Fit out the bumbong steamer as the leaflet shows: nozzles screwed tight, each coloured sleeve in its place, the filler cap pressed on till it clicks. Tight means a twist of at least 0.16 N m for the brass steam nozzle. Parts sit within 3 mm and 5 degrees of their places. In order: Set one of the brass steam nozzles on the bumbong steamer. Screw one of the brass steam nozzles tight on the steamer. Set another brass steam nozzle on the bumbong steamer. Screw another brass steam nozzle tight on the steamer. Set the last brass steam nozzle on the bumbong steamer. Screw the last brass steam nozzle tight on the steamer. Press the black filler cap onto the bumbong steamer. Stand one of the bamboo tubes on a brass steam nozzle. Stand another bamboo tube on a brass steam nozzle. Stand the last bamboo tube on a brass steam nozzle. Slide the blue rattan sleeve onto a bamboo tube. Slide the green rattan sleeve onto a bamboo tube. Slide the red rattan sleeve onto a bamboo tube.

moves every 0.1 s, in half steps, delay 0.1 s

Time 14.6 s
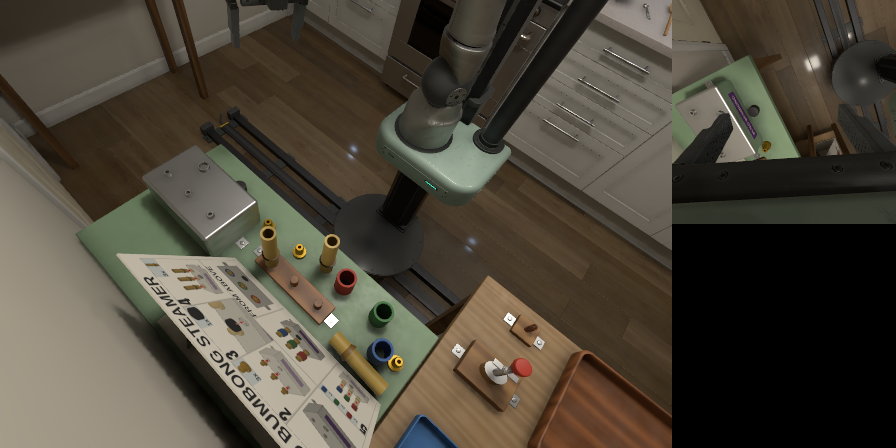C560 R481604407488599504589509546110e576531420

hold
R500500497
R499500492500498500500
R500500474498494499500
R498500452500488497500
R498500428500482497500
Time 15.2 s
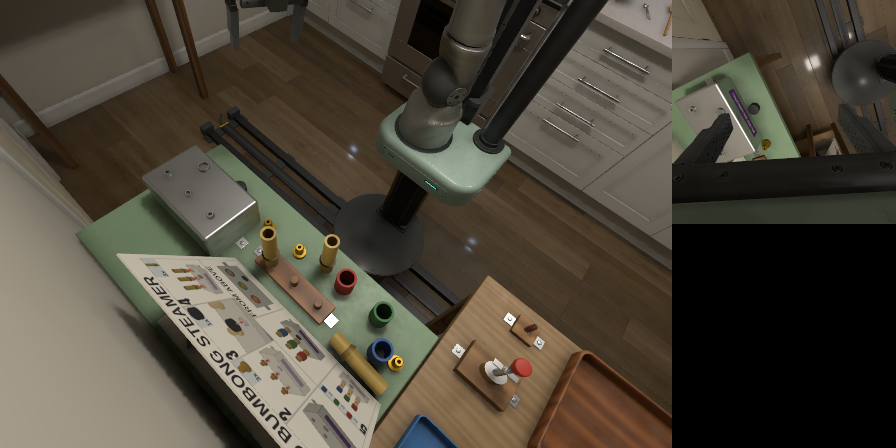C560 R481604405489599503588509547110e575531419

R498500405499478494500
R499506392498474493500
R495514390499472494500
R498532389499472494500
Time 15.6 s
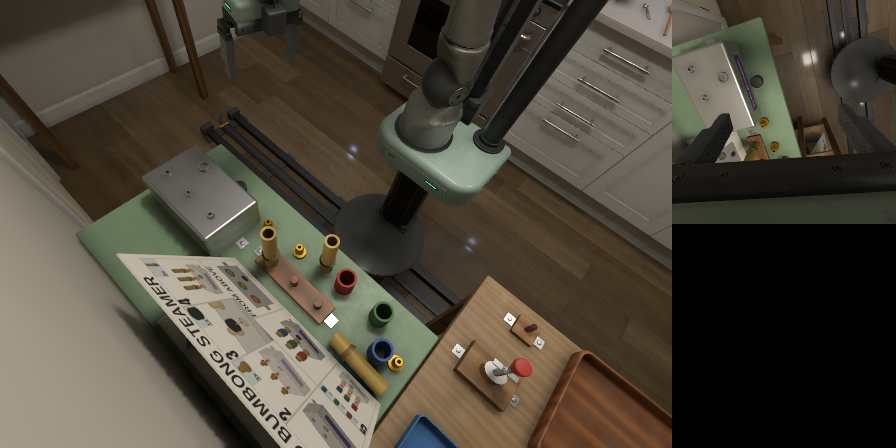C560 R480604382493600501577505563110e567533413

R500556388499472494500
R498574389499472494500
R497584391499474494500
R497584407499478494500
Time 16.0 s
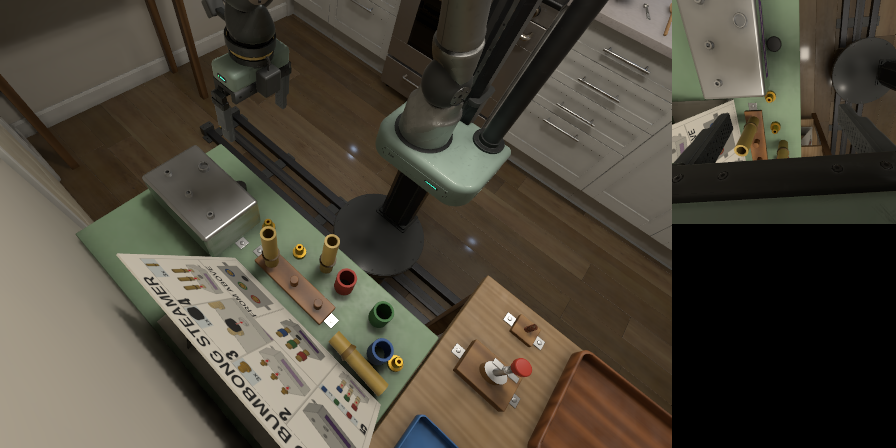C560 R480615360497600500564502577110e557536406

R499576423498480496500
R498554449498486499500
R499530473
R499512492500498500500
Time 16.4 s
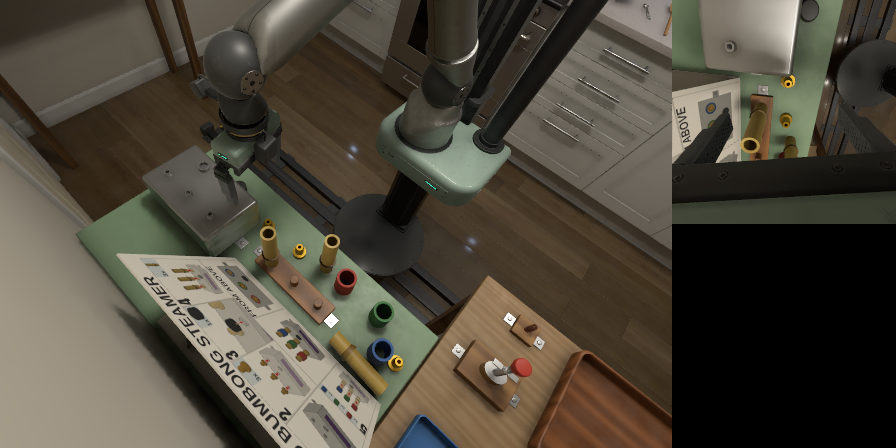C560 R480632343500600500552500586110e546542396

hold
hold
R500500500
R500500500500500500460
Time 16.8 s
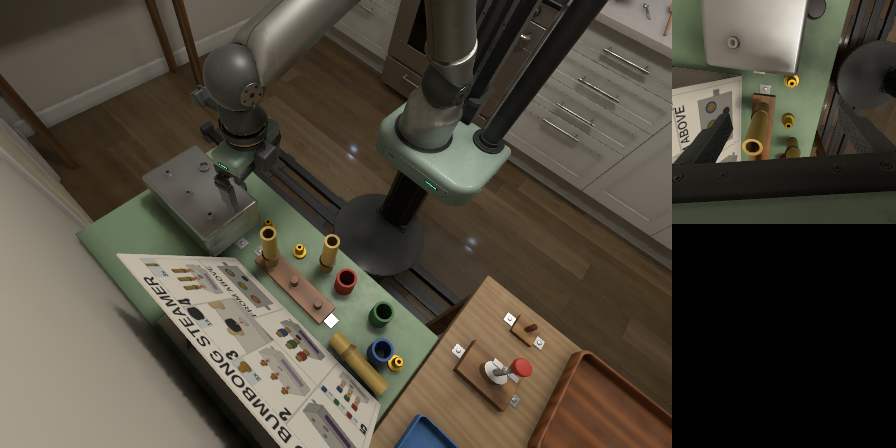C560 R480633342500600500551500586110e545542396

R504524501500500500460
R511560506500500500460
R516584508500500500469
R518588510
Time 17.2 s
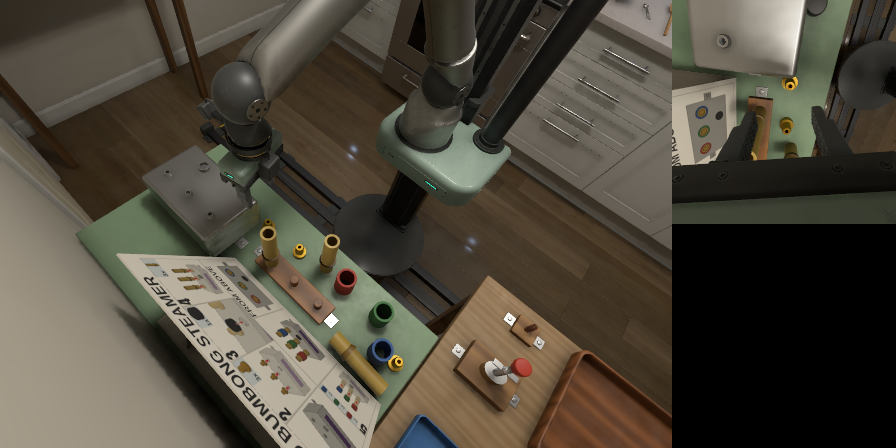C560 R481641343500600500551500586041e544543395

R515582507
R506572502
R502552501
R500528500
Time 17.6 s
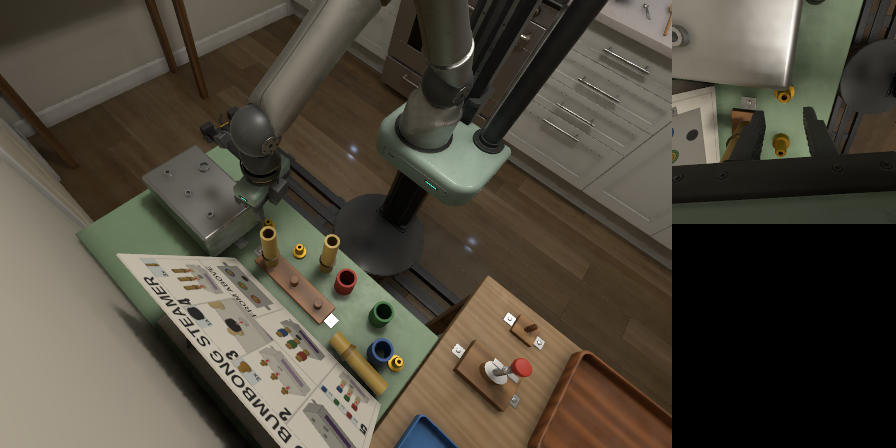C560 R483659344500600500551500586039e540546392

R500512500
hold
hold
hold
R500506500
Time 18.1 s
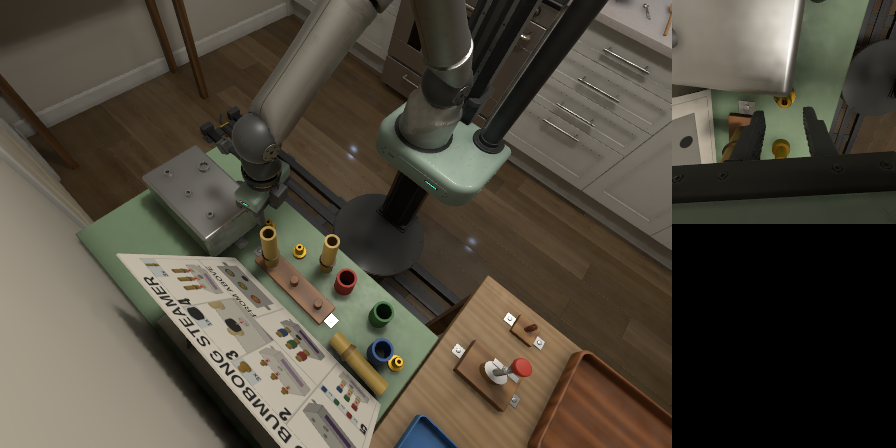C560 R483661344500600500551500586039e538548391

R499514502
R499528502
R500542500
R500548500
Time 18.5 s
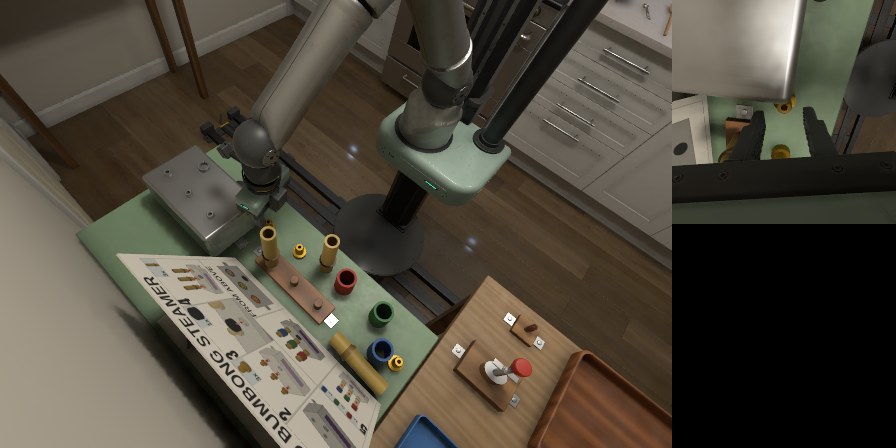C560 R483667344500600500551500586039e536550389

R500544500
R500532500
R500520500
hold
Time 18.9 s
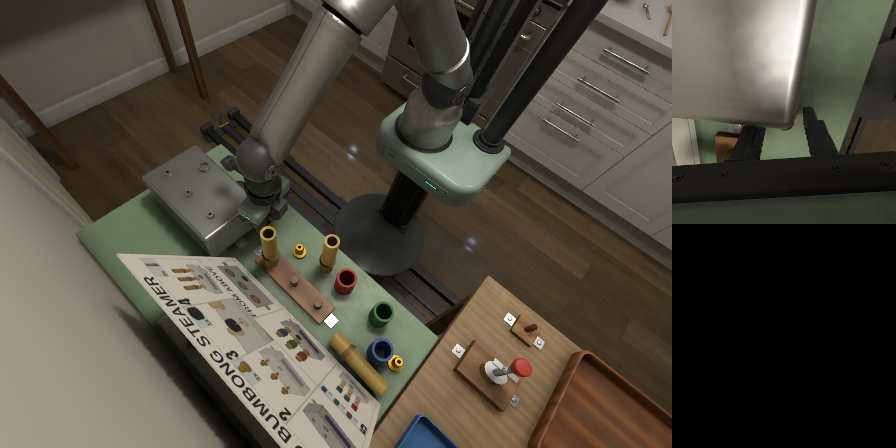C560 R483675344500600500551500586039e532553387

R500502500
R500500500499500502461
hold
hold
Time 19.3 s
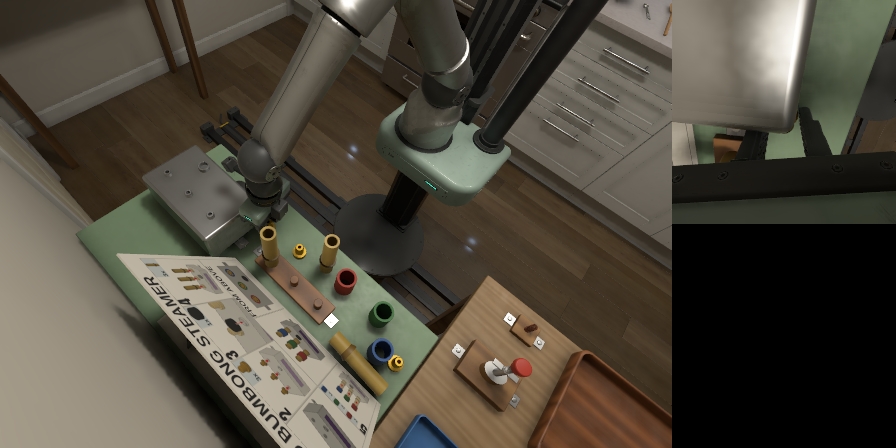C560 R483675344499600500551500586018e532553387

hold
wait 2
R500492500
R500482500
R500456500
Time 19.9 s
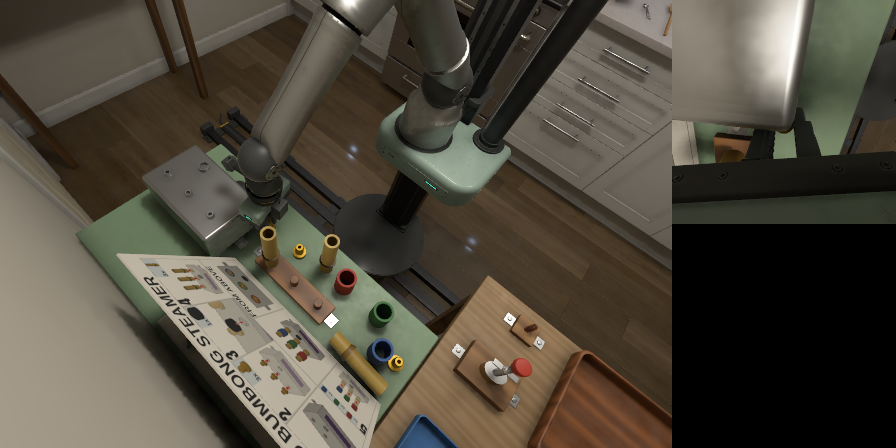C560 R483674344499600500551500586018e533553387

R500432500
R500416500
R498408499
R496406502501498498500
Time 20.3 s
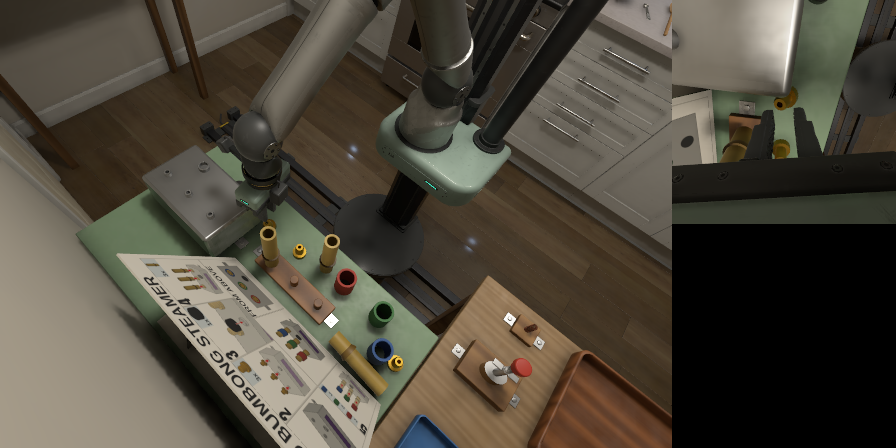C560 R483658344499600500551501586012e538547392

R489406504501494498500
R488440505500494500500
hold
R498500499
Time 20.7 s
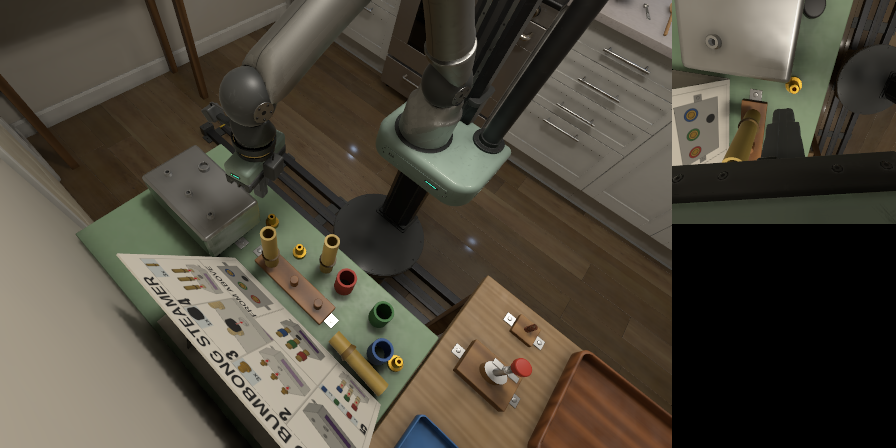C560 R481642345499600500548501587000e544543396

hold
hold
R502506501500496500500
R503516503500488500539
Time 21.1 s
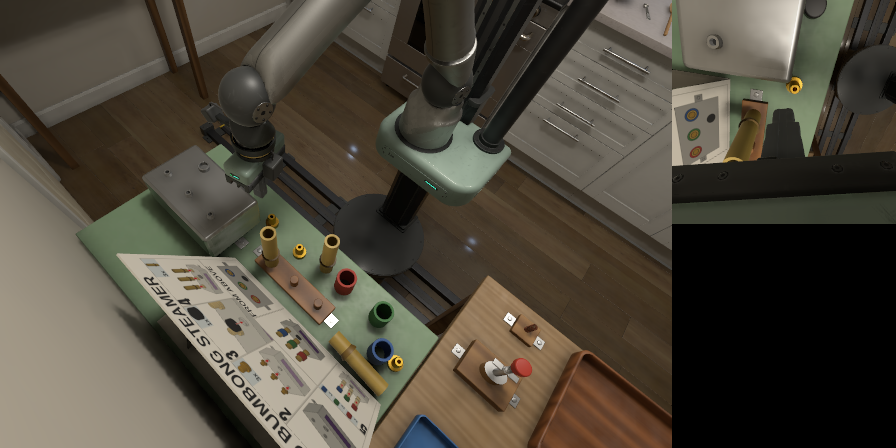C560 R482643345499600500547500588000e544543396

R508538506500470500500
R512558507500454500500
R514570509500450500500
R514568509501452498500
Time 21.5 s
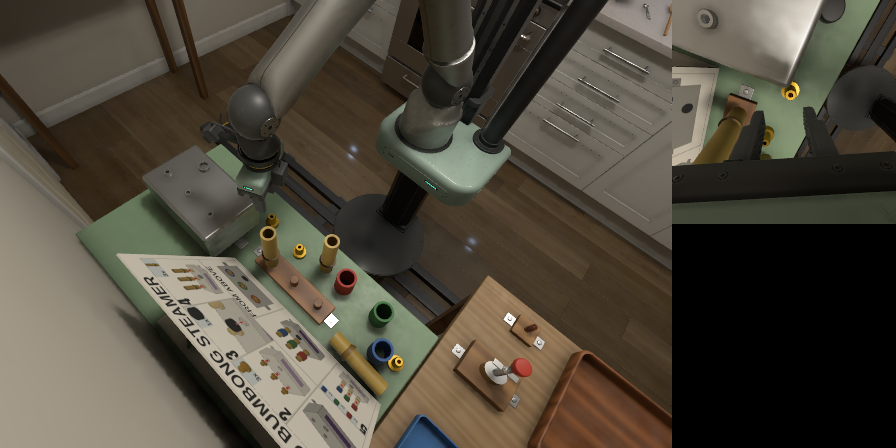C560 R483652346500600500524500597039e542544396

R511546506501466498500
R506524502500482500500
R503510503499492502500
hold
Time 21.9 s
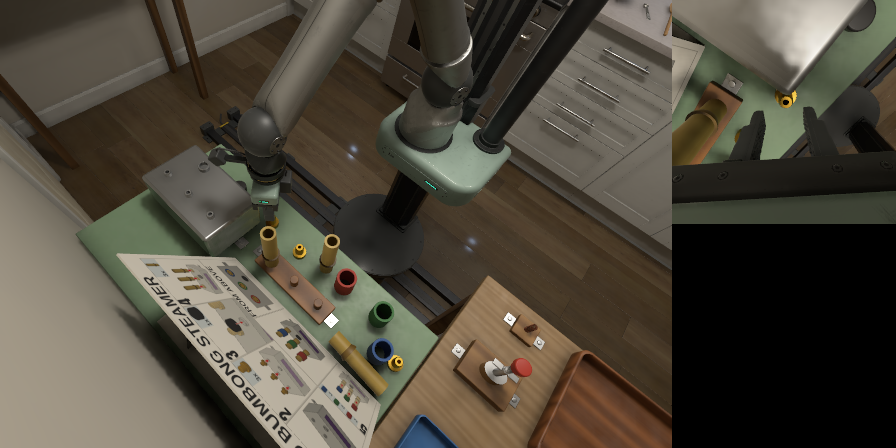C560 R485661347500600500502500600039e537546396

hold
hold
R500506500
R500514500
R499528502
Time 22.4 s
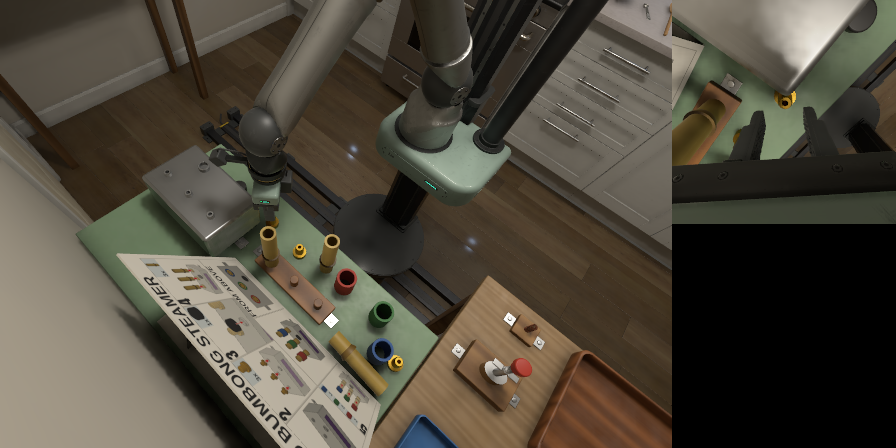C560 R485662348500600500502500600039e537547396

R499542502501500498500
R500548500
R500546500
R502532501
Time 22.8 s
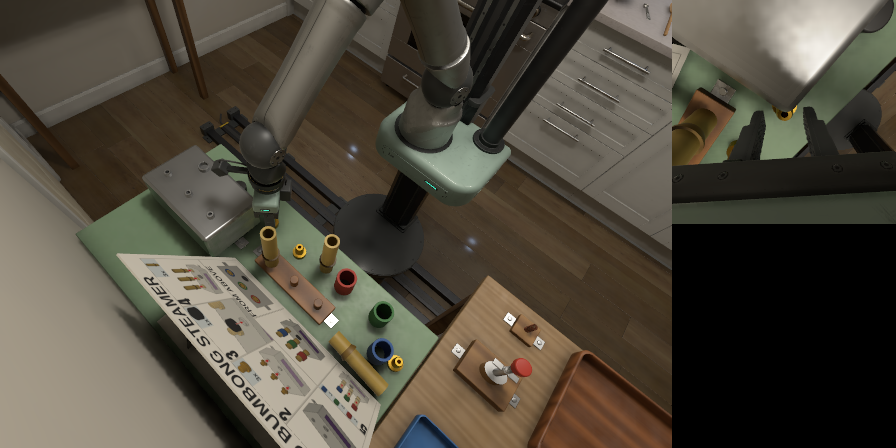C560 R485670348501600500502500600039e533550393

R500518500
R500508500
hold
hold
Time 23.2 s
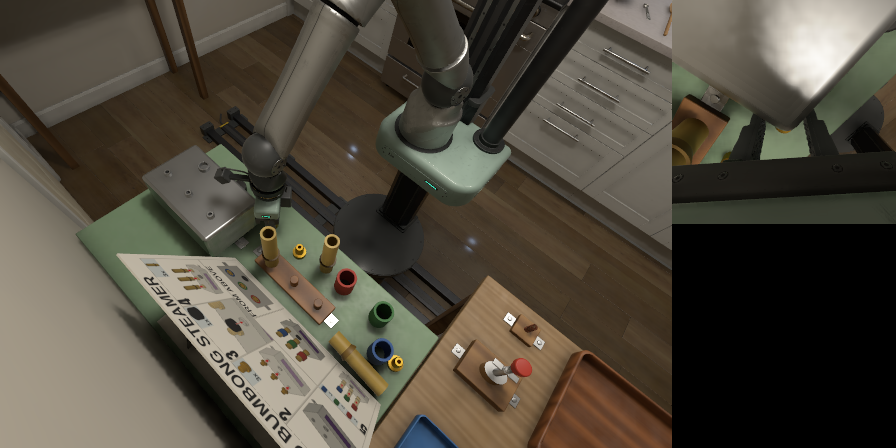C560 R485675348500600500502500600039e531552392

R500498500500500500461
hold
R500500500
hold
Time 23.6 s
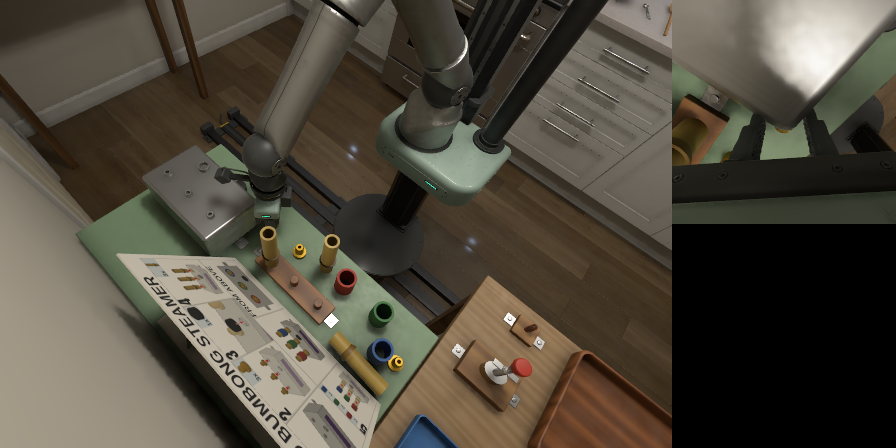C560 R485675348500600500502500600039e531552392

hold
hold
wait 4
R500494500
R500482500
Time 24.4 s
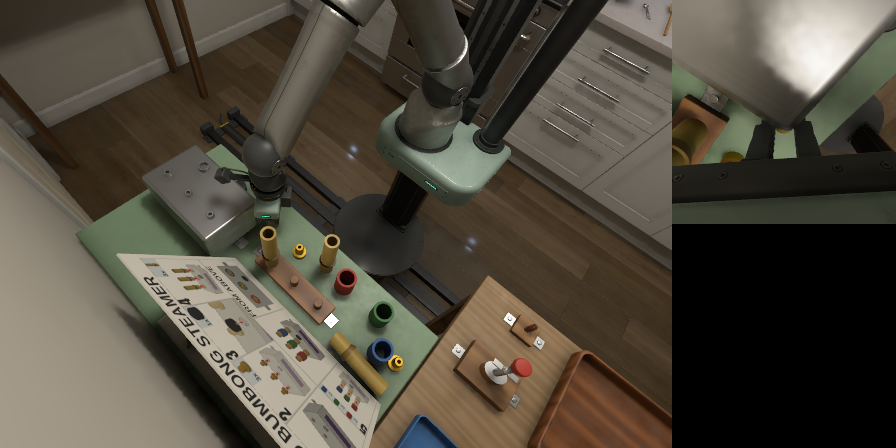C560 R485675348500600500502500600018e531552392

R500456500
R500434500
R500416500
R500408500
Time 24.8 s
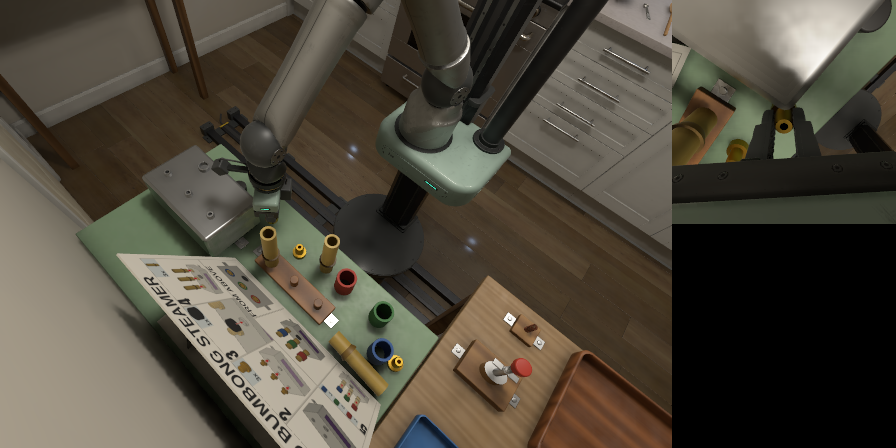C560 R485666348500600500502500600018e535548395

R500406500
R500412500
R493432502
R483456504500496500500
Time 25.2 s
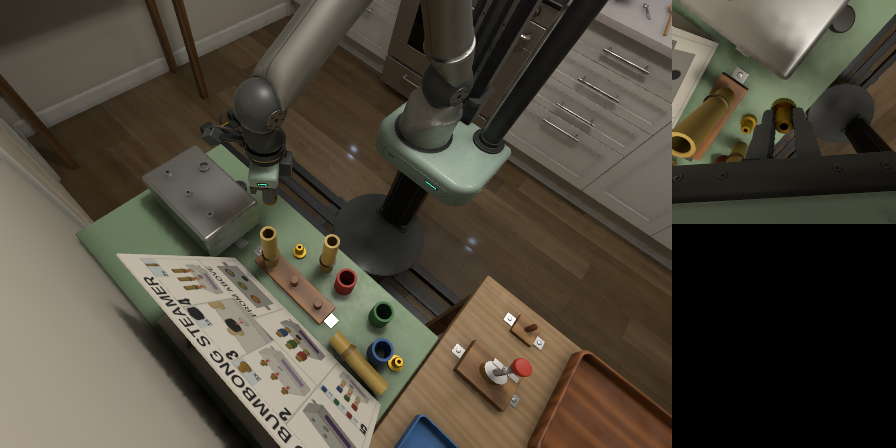C560 R485646348500600500502500600018e543542400

R461478509500490500500
R438492516500486500500
R411500522500482500500
R395500527500478500500
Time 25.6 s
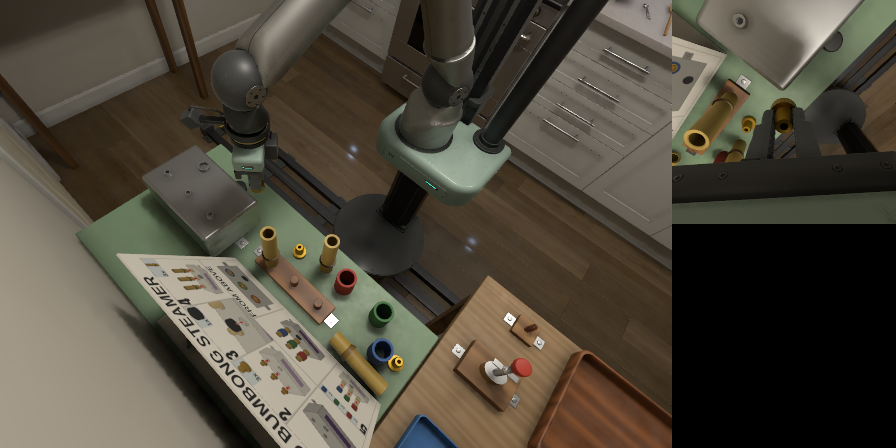C560 R475640351500600500493500600018e537545401

R388500529500476500500
R388502529499474502500
R389502527499474502500
R393500528500476500500
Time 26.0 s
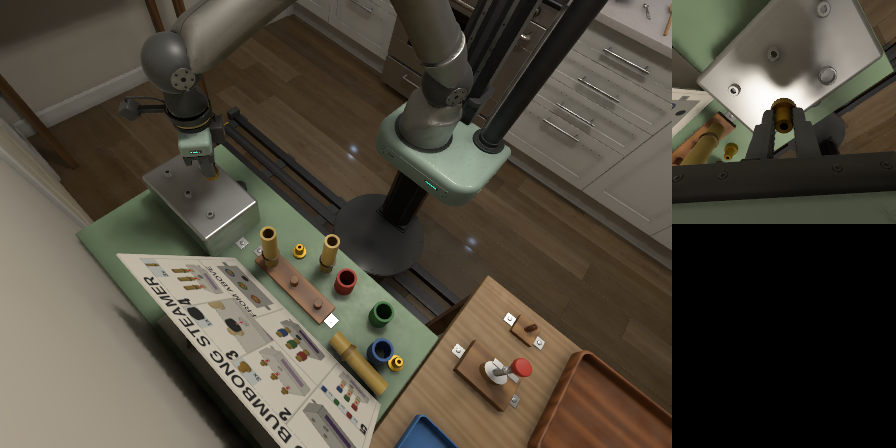C560 R450640357501600500474500597018e521556402

R407500524500480500500
R428500518500484503500e445556516
R454500511500490503500e460542524
R478500508e479522516
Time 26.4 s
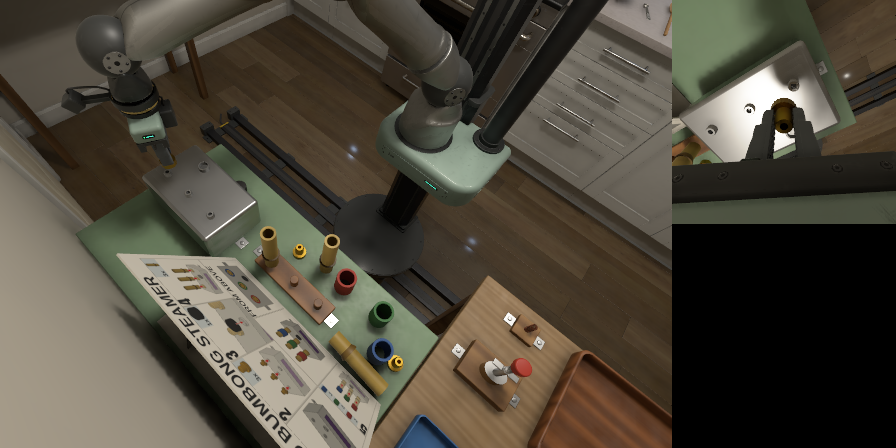C560 R431640362500600500461500592018e509569405

R494498501e491508508
R498498499e496502502
hold
hold
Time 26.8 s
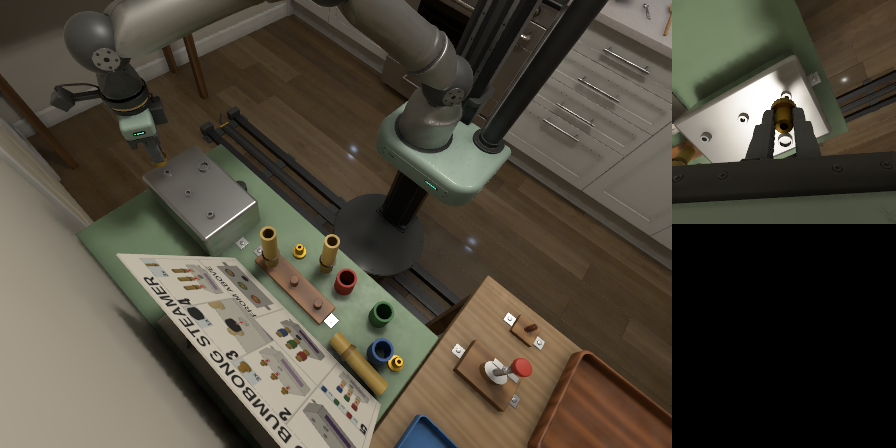C560 R430640362500600500460500592018e508570406

R502504501500498500500
R500510503
R499524504
R499538504
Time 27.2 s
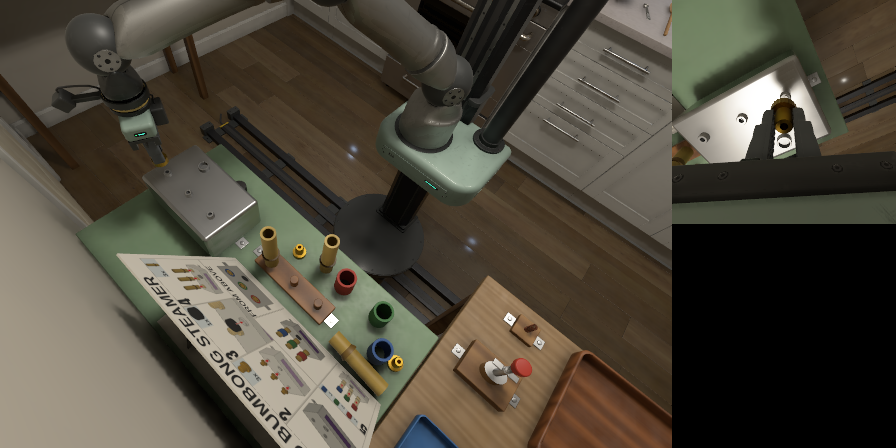C560 R430641362500600500459500591018e508570406

R499546502
R500542500
R501530498
R500514500
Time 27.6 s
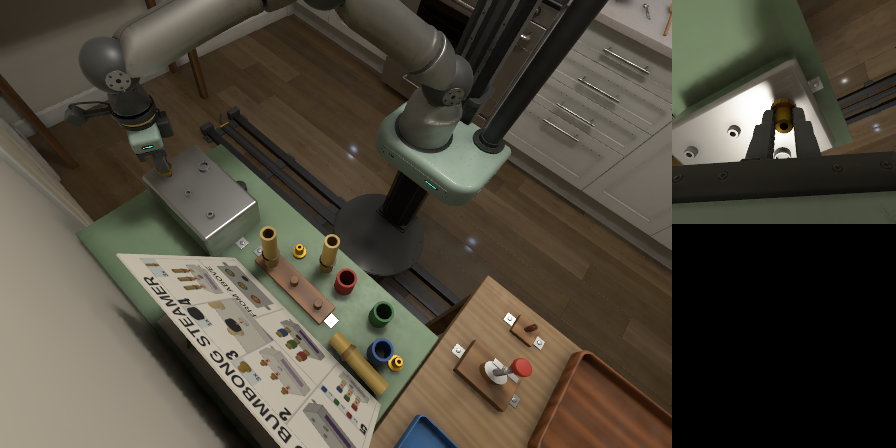C560 R429650363500600500459500591018e506572407

R500506500
hold
hold
R498504499500526500500
